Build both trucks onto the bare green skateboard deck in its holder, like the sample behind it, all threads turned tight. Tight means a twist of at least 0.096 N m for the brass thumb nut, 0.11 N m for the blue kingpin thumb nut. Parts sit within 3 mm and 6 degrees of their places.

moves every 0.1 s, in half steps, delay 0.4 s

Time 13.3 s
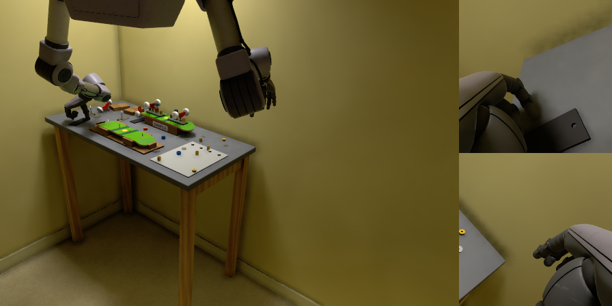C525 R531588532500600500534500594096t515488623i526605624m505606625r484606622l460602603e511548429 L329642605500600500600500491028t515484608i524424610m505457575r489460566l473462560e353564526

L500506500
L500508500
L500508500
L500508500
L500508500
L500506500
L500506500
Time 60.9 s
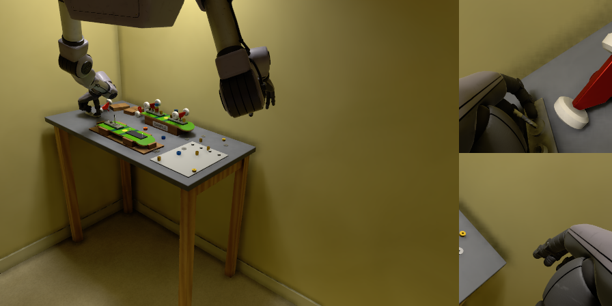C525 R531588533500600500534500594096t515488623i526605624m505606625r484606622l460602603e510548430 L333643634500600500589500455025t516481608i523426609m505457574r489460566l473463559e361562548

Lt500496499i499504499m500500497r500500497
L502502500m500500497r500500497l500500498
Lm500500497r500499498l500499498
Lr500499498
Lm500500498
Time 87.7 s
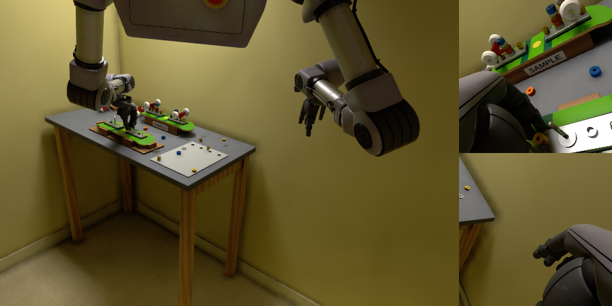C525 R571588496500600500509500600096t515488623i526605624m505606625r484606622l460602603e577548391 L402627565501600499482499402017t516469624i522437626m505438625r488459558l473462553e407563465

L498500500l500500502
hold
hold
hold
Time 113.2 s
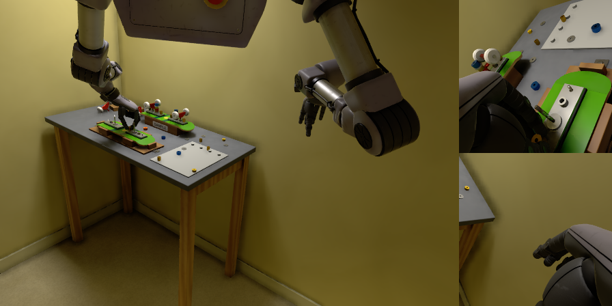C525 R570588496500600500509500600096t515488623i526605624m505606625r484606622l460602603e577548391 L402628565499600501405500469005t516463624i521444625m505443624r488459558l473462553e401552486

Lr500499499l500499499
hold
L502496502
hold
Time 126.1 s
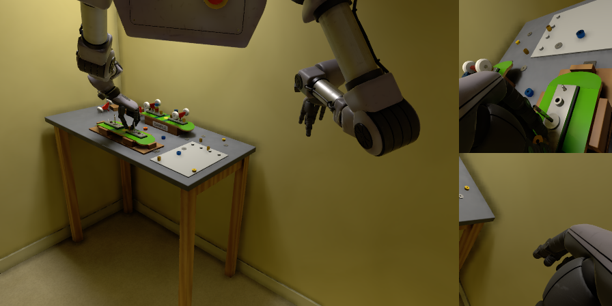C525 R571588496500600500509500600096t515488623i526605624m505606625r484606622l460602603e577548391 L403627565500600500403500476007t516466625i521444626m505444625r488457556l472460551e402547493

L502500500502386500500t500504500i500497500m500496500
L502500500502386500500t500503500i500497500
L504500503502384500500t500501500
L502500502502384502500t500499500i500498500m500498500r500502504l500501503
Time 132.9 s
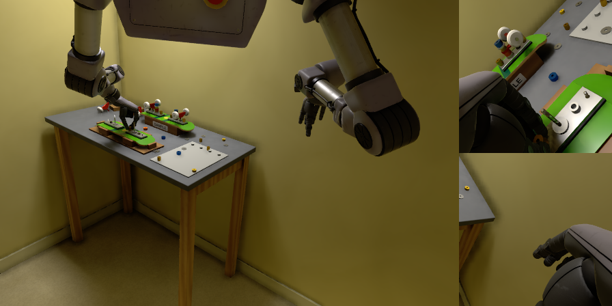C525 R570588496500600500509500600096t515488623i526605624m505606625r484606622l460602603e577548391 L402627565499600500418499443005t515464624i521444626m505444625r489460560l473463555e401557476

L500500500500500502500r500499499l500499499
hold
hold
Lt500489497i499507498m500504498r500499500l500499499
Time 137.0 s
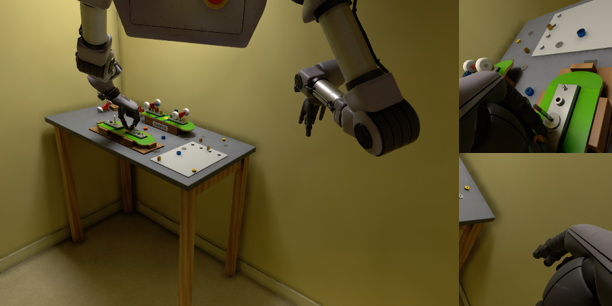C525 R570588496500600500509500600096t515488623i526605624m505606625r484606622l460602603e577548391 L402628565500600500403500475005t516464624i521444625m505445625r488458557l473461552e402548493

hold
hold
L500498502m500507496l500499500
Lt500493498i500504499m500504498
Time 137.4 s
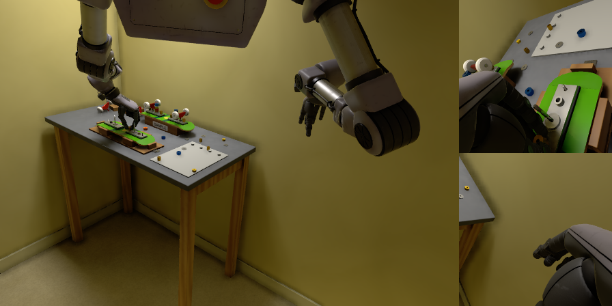C525 R571588496500600500509500600096t515488623i526605624m505606625r484606622l460602603e577548391 L402628565500600500403500475005t515464624i521444625m505445626r488457556l472460551e402547493

L500498502500492500500t500501500i500499500m500500501l500501500
L498500502500460502500m500499500l500501500
L498500500500426502500
L500500498500402500500t500501500i500500499m500499500
L502500500502390498500i500500499m500498500
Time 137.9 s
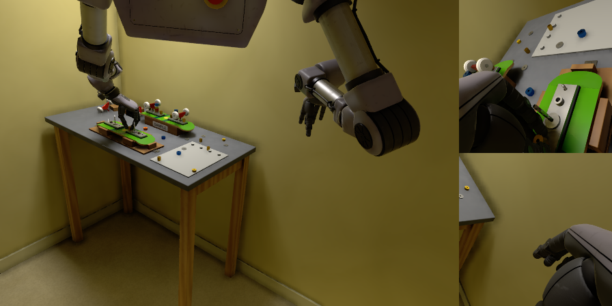C525 R571588496500600500509500600096t515488623i526605624m505606625r484606622l460602603e577548391 L402627565500600500403500474006t515465624i521443626m505445626r488457556l472460551e402547493

L502500500502384498500t500504500i500497500m500496500
L504500499502382500500t500504500i500497500
L504500501502386500500t500502500r500500501
L504500503502388500500t500499500m500498500r500502505l500501504
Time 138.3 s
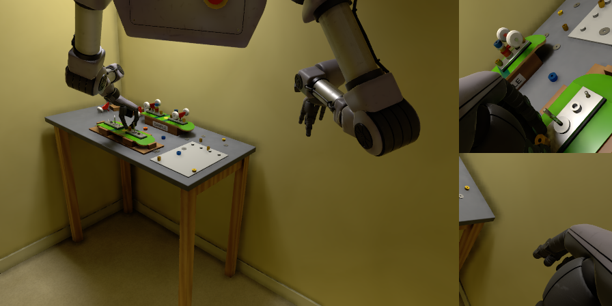C525 R570588496500600500509500600096t515488623i526605624m505606625r484606622l460602603e577548391 L402627566499600499436499423010t515467625i522441625m505443626r488457556l472461551e401559472

L502502502500394502500r500503506
L502502502500430502500m500499499r500502507l500501505
Lr500501505l500501504
L498502498500494502500l500501504
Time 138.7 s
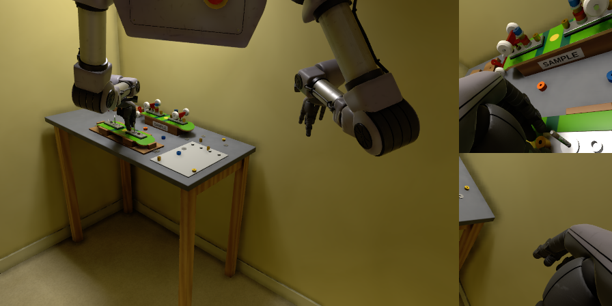C525 R571588496500600500509500600096t515488623i526605624m505606625r484606622l460602603e577548391 L402627566501600500502500400017t515470625i522438625m505439626r488457556l472461551e411565463

Lr500500502
hold
hold
hold
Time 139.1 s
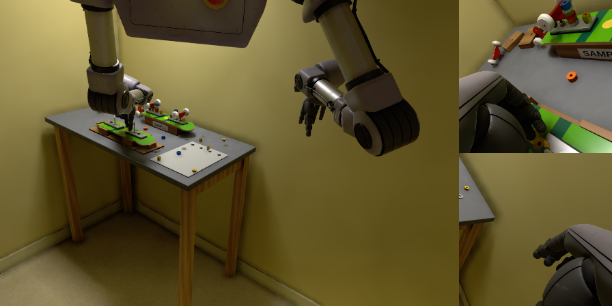C525 R570588496500600500509500600096t515488623i526605624m505606625r484606622l460602603e577548391 L402627566501600500542500409016t515469625i522438625m505438625r489460565l473462558e421566463

L500502500
L500504498
hold
hold
hold
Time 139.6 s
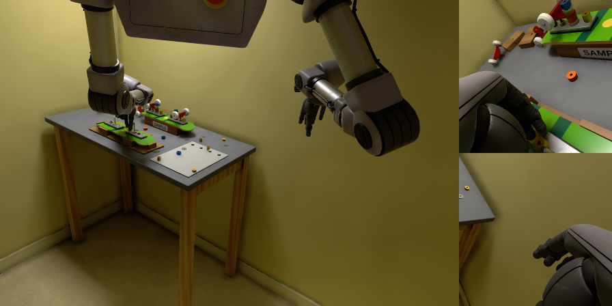C525 R570588496500600500509500600096t515488623i526605624m505606625r484606622l460602603e577548391 L403627566500600500542500409016t515469625i522438625m505438625r489460566l473463559e421566463

Lt500497500i500502500m500501500
L500500500500502500500t500494500i500505500m500504500
Lm500504500
L498500500500510500500i500505500m500505500
L498500500500546500500t500500499i499505500m500505500
L498500500500584500500t500496499i500501500m500501500
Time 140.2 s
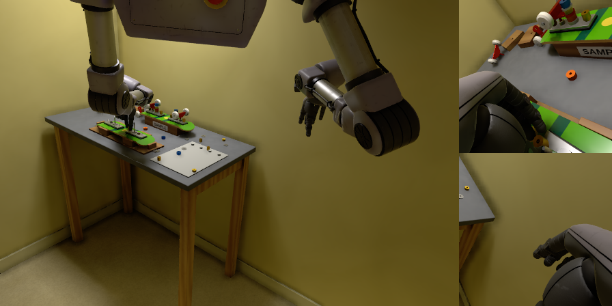C525 R570588496500600500509500600096t515488623i526605624m505606625r484606622l460602603e577548391 L403627565500600500542500409015t515468625i522438625m505438625r489460566l473463559e421566463

L496500497500606500500t501488497i500504498m500503498r500500499l500500499
L498500498500612500500t501480493i499507496m500506496r500500497l500500497
L498500500500616500500t501478492i499511496m500508496
L498500502500616500500t501480492i499511496r500500497l500500497
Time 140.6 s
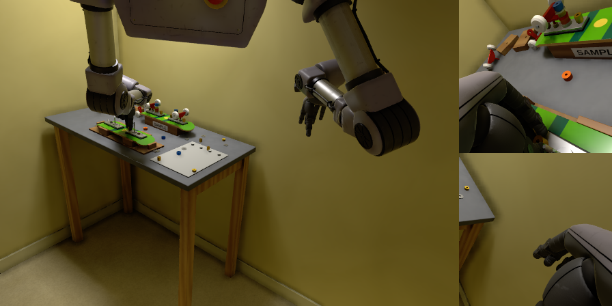C525 R571588496500600500509500600096t515488623i526605624m505606625r484606622l460602603e577548391 L403627565500600500530500405008t515466625i521443626m505442626r489460566l473463559e419566462

L498498502500616498500r500500497
L498500502500608498500m500508496r500500497l500500498
L498500502498598498500r500500497l500500498
L500498502498562498500
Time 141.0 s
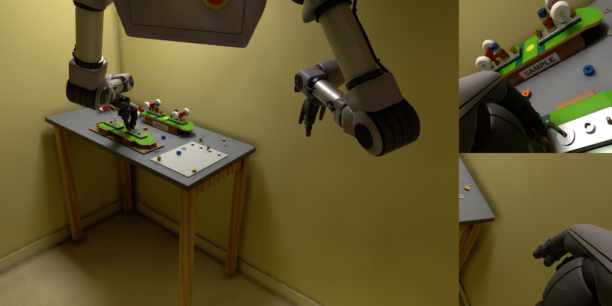C525 R570588496500600500509500600096t515488623i526605624m505606625r484606622l460602603e577548391 L402628565499600500447499415005t515463624i521443625m505443625r489460563l473463557e402560471

Lr500499497l500499498
hold
hold
Lr500499499l500499499
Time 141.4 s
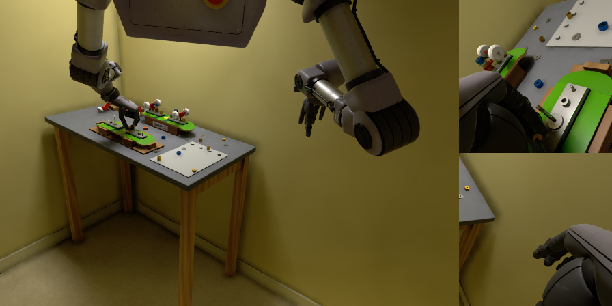C525 R570588496500600500509500600096t515488623i526605624m505606625r484606622l460602603e577548391 L402628565499600501407500464005t515462624i521443625m505443625r489460560l473463554e401551487

hold
Lt501490497i500506498m500504498
Lt500499500i500501500m500501500r500501501l500501501
L500500502500478502500t500501500i500499500m500499500
L500500500500440502500
L500500498500408500500t500500499i500499500m500498500
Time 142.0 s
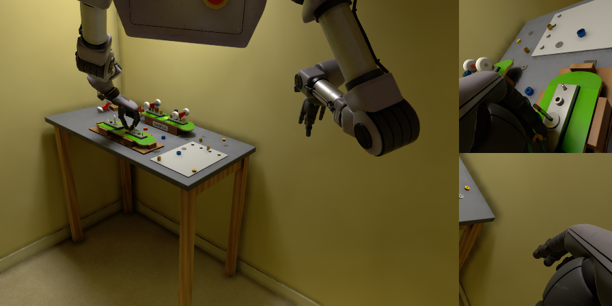C525 R570588496500600500509500600096t515488623i526605624m505606625r484606622l460602603e577548391 L402628565500600500403500475005t515463624i521443625m505443625r488458556l473461552e402547493

L502500498502390500500m500498500
L502500500502386500500t500503500i500497500m500496500
L504500501502384500500t500503500i500497499m500497500
L502500502502384500500m500499500
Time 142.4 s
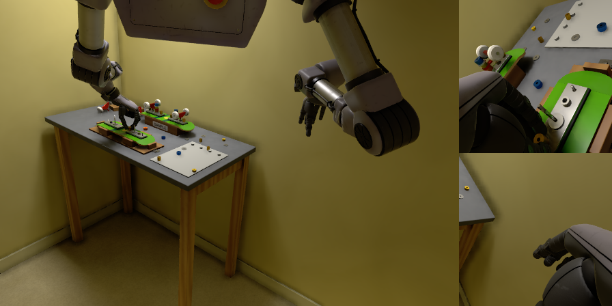C525 R570588496500600500509500600096t515488623i526605624m505606625r484606622l460602603e577548391 L402627565499600499413499450009t515465625i521441626m505442625r488459557l473462553e401552486

L502500502502386500500i500499500r500501504l500500503
L500500502502388502500r500501506l500501505
L502500502502414502500r500501506
L502500502502456502500r500500504l500500503
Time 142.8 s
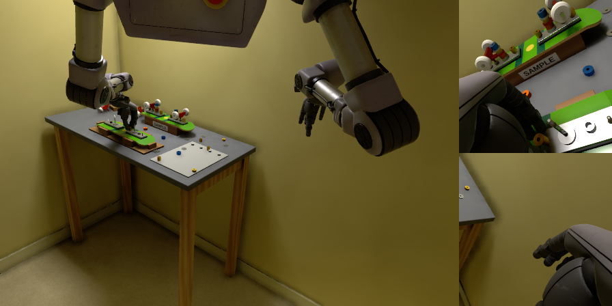C525 R570588496500600500509500600096t515488623i526605624m505606625r484606622l460602603e577548391 L402627565500600499475499403015t515468624i522438625m505438625r488459557l473462553e406563466

L498500500r500499503l500500502
hold
Li500501500m500499501r500500501l500500501
Lt500497500i500505500m500503501
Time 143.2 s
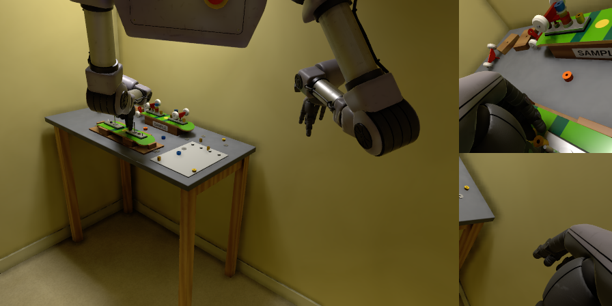C525 R571588496500600500509500600096t515488623i526605624m505606625r484606622l460602603e577548391 L403627566501600500541500409015t515468624i522437626m505438625r489461564l473463557e420566463

Lt500495500i499506500m500505500
L500502500500502500500i499506500m500506500
Lt500501500i499507500m500506500
L500502498500530502500t500499500i500503499m500501500
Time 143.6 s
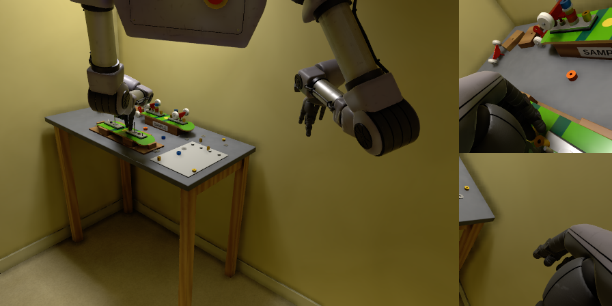C525 R570588496500600500509500600096t515488623i526605624m505606625r484606622l460602603e577548391 L403627566500600500542500409015t515468624i522438626m505438625r489460566l473463559e421566463

L500502498500570502500t501490497i500505498m500503498r500500499l500500499
L499502496500600500500t502482494i499507496m500505496r500500497l500500498
L498500498500612500500t502479492i499511495m500508495l500500497
L498500500500614500500m500507496r500500497
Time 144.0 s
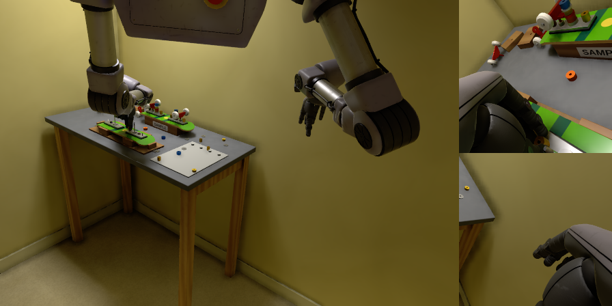C525 R570588496500600500509500600096t515488623i526605624m505606625r484606622l460602603e577548391 L403627566500600500540500408008t515467625i521444627m505444626r489460566l473463559e421566463

L496500499498616498500r500500497l500500498
L496500499498616498500m500507497r500500497l500500498
L496500499500610498500r500500497l500500498
L498500502500604498500
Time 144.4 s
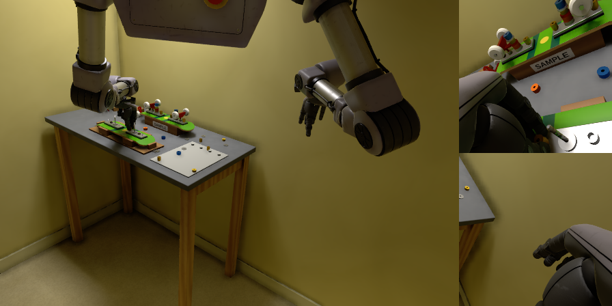C525 R570588496500600500509500600096t515488623i526605624m505606625r484606622l460602603e577548391 L403628565499600500473499404005t516464624i521444625m505445624r489460563l473463557e410564463

L498498500498576498500t501482493i499512496r500499497l500499498
L500498500498538500500
hold
Li499512495r500499499l500499498
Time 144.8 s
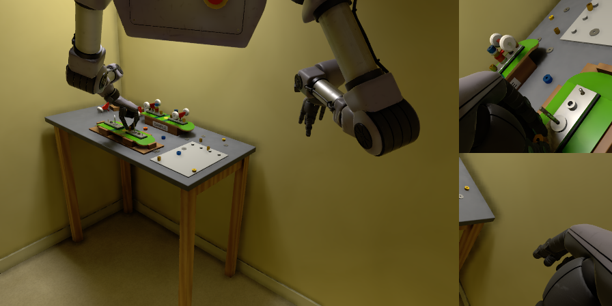C525 R570588496500600500509500600096t515488623i526605624m505606625r484606622l460602603e577548391 L402628565499600501413500450004t516463624i521443625m505444624r489460559l473463554e400556479

hold
Lt501491497i500505498m500503498l500500499
Lt501500500i500500501m500500501r500501501l500501501
L500500500500474500500t500501500i500499500m500499500
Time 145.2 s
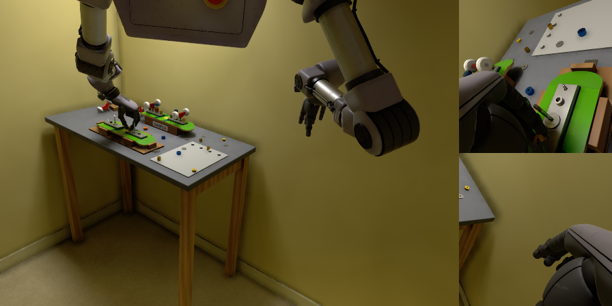C525 R570588496500600500509500600096t515488623i526605624m505606625r484606622l460602603e577548391 L402628565500600500403500474004t515464624i521444626m505444625r488459556l473461552e402548492

L500500500500436500500l500500501
L500502498500406500500t500500499i500500499m500499499
L502500500500392500500t500501500i500499500m500499500
L502500500502384500500t500503500i500497500m500497500
L502498500502382500500t500503500i500497500m500497500
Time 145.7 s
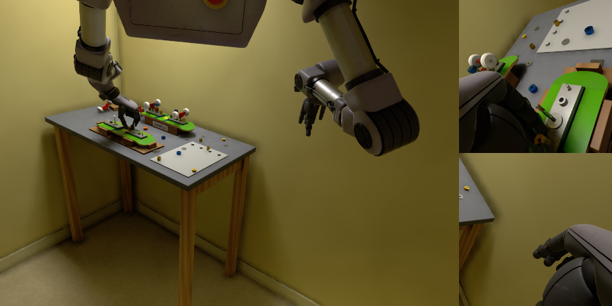C525 R570588496500600500509500600096t515488623i526605624m505606625r484606622l460602603e577548391 L402628565499600500411499455008t515466624i521442626m505443625r488459557l473462552e401553485

L502498502502384500500t500501500i500498500
L501498504502388500500i500499500r500500502l500500502
L501500504502386502500i500499499r500501505l500501504
L504500503502418502500r500501506l500501505
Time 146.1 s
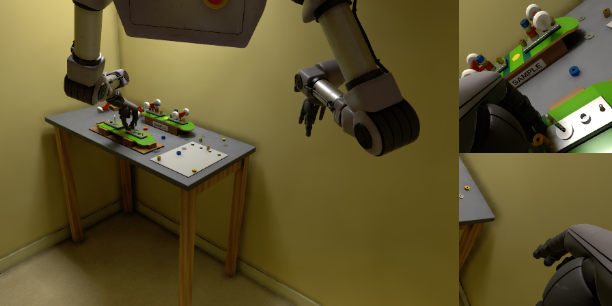C525 R570588496500600500509500600096t515488623i526605624m505606625r484606622l460602603e577548391 L402628565500600498468498405014t515468624i522439626m505440625r488459557l473462553e406563465

L504498503501462504500m500499500r500500505
Lr500500504l500500503
L498502500500498502500
hold
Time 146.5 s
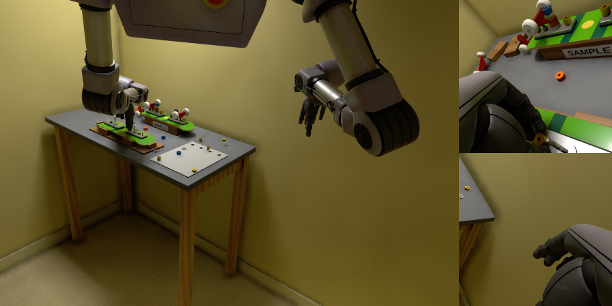C525 R571588496500600500509500600096t515488623i526605624m505606625r484606622l460602603e577548391 L403627565501600499534499406015t515468624i522438625m505439625r489460561l473462556e417566463

hold
L500500500500502500500t500501500
Lt500497500i500503500m500503500
L500500500500502500500i500504500m500504500
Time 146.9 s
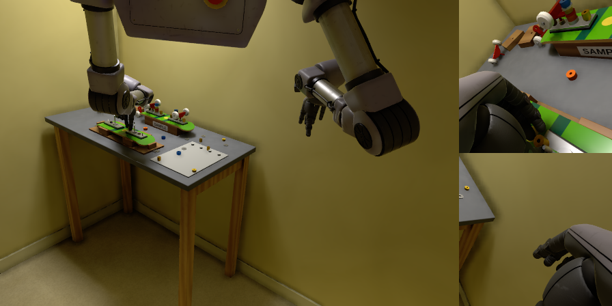C525 R570588496500600500509500600096t515488623i526605624m505606625r484606622l460602603e577548391 L403627566500600500542500409016t515468624i522437625m505438625r489460566l473463559e421566463

L500500500500510500500t500496500i500504500m500504500
L500500500500546500500t500501500i500504500m500504500
L498500498500584500500i500504500m500504500
L498500498500606500500i500504500m500499500
L498500498500612500500t500494499i500502499m500502499
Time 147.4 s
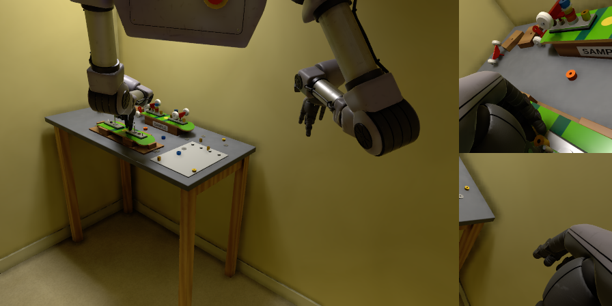C525 R570588496500600500509500600096t515488623i526605624m505606625r484606622l460602603e577548391 L403627566500600500541500409011t515466624i522440625m505441625r489460566l473462559e421566463

L500500500500614498500t501486496i500506497m500505497r500499498l500500498
L498500500498616498500t502480493i499509496m500509496r500500497
L498498502498612498500r500500497l500500497
L498498502500608498500t501483494i499510497r500500497
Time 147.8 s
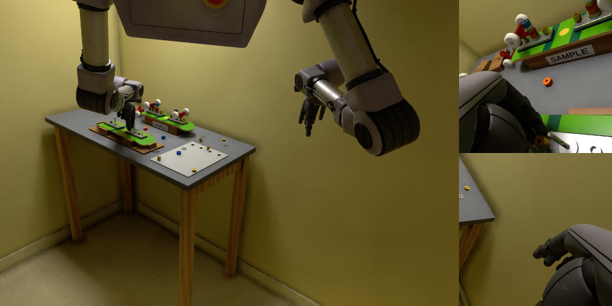C525 R570588496500600500509500600096t515488623i526605624m505606625r484606622l460602603e577548391 L403628565499600500484499401010t515468624i521443626m505443625r489460566l473462559e408564464

L498498502500596498500r500500497l500500498
L500496500498562498500i499510496r500500497l500500498
L500496500498526500500
Lr500499497l500499498
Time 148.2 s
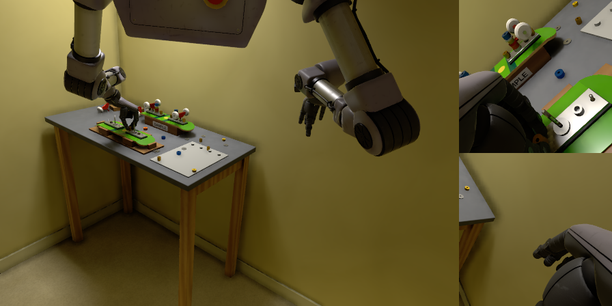C525 R570588496500600500509500600096t515488623i526605624m505606625r484606622l460602603e577548391 L402628565499600500419499441005t516464623i521443625m505445624r489460563l473462557e401554482

Lt500489497i500506498m500505498l500499498
Lr500499498l500499498
Lr500499499l500499498
Lt500489496r500499499
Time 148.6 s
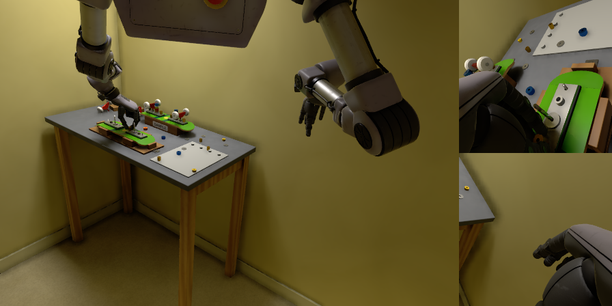C525 R570588496500600500509500600096t515488623i526605624m505606625r484606622l460602603e577548391 L402628565500600501403500474005t516464624i521443625m505445624r489460559l473462555e402548492

L502496502
hold
hold
hold
Lt500494498i500503499m500503499
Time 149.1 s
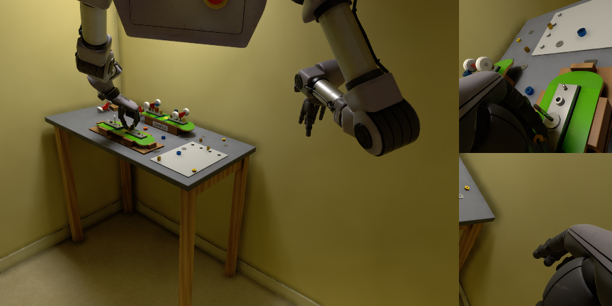C525 R570588496500600500509500600096t515488623i526605624m505606625r484606622l460602603e577548391 L402628565500600500403500474005t516464624i521443625m505444625r488458556l472461551e402548492

L500498502500492500500t500499500i500500501m500501500
L500500502500460500500t500501500i500499500m500499500
L502500500500424500500
L503500496500400500500t500500499i500499499m500498500
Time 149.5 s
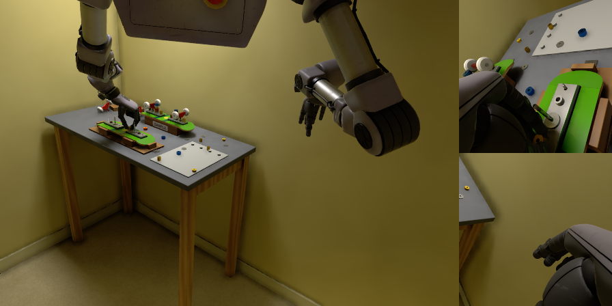C525 R570588496500600500509500600096t515488623i526605624m505606625r484606622l460602603e577548391 L402627565500600500403500474005t516464624i521443625m505444625r488458556l472461551e402548492

L504498499502388500500t500501500m500498500
L504500501502384500500t500502500i500497500m500497500
L502500500502384500500i500498500
L502500502502386500500t500501500
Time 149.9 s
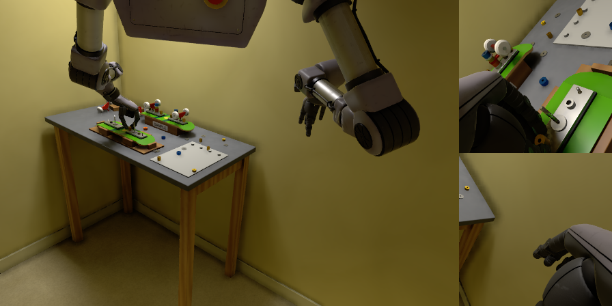C525 R570588496500600500509500600096t515488623i526605624m505606625r484606622l460602603e577548391 L402627565499600499418499442010t515467624i521441626m505443625r488458556l472461551e401554483

L502500502502388502500i500499500m500498500r500501504l500501504
L502502502502398502500r500501505l500502505
L502500502502436502500r500501505l500502505
Lr500501505l500500504
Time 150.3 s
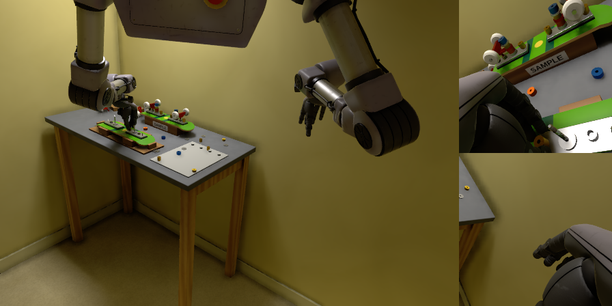C525 R570588496500600500509500600096t515488623i526605624m505606625r484606622l460602603e577548391 L403627565501600499495499400014t515468624i522439625m505440625r488458556l472461551e411565463

Lr500501505l500500503
L500502500500500502500
hold
hold
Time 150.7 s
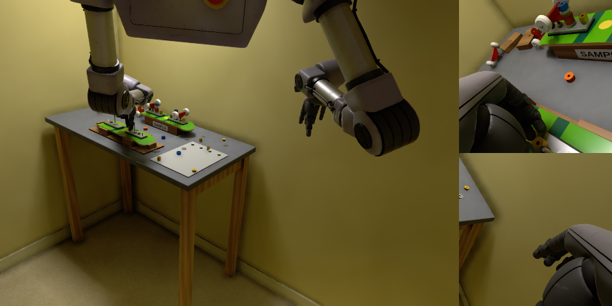C525 R571588496500600500509500600096t515488623i526605624m505606625r484606622l460602603e577548391 L403627566501600500542500409015t515468624i522438625m505438625r489459562l473463557e421566463

hold
hold
L498502498
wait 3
Lt500499500i500502500m500502500
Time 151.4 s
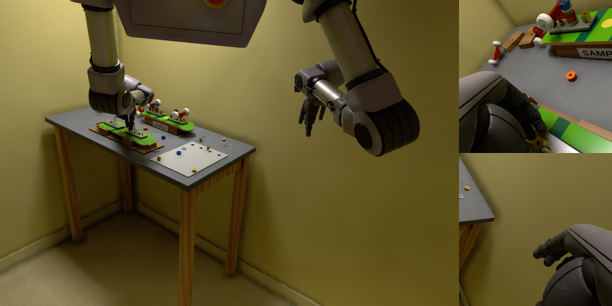C525 R570588496500600500509500600096t515488623i526605624m505606625r484606622l460602603e577548391 L403627566500600500542500409015t515468624i522438625m505438625r489460566l473463559e421566463

Lt500496500i500505500m500505500
L500500500500502500500m500505500
L500502500500510500500t499496500i499505500m500505500
L500502498498546500500t500501500i499505500m500500499
L500502498498584500500t500501500m500499500
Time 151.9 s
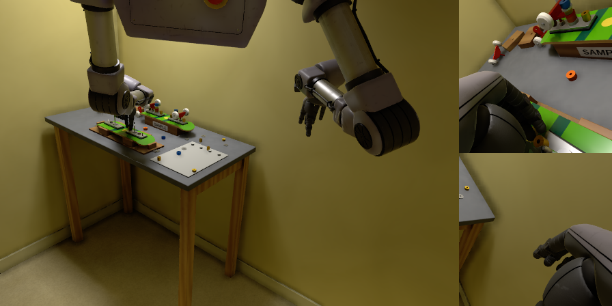C525 R570588496500600500509500600096t515488623i526605624m505606625r484606622l460602603e577548391 L403627566500600500542500409012t516467624i522440625m505440625r489460566l473463559e421566463

L498500498500608500500t501493498i500503498m500504498r500500499
L498500498500612498500t501484495i500506497m500508497r500500497l500500498
L498500498500616498500t502479493i499509496m500510496
L496498499500620498500i499510496r500500497l500500497
